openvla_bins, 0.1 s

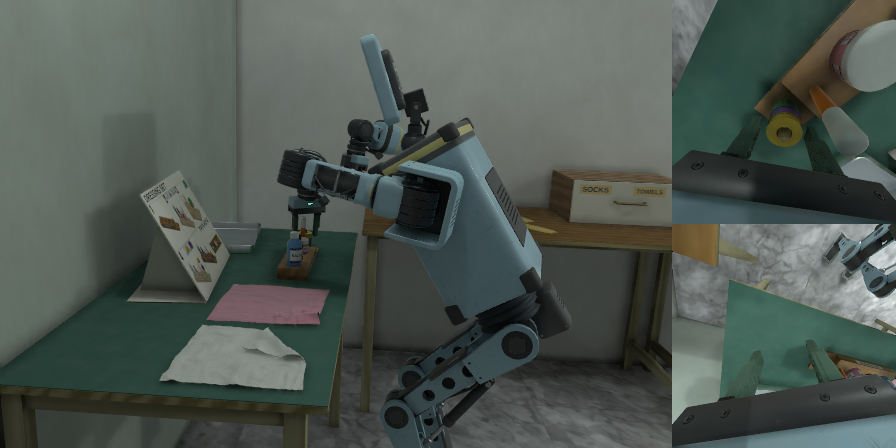R 46 -121 2120, -18 97 14, 46 21 -86, 60. L -99 29 1968, -8 94 33, -90 8 -43, 60. Base. Camera 1316, 3 -97 -22

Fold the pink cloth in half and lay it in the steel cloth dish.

124 132 112 128 122 127 138 129 119 126 128 128 128 138 128 128 128
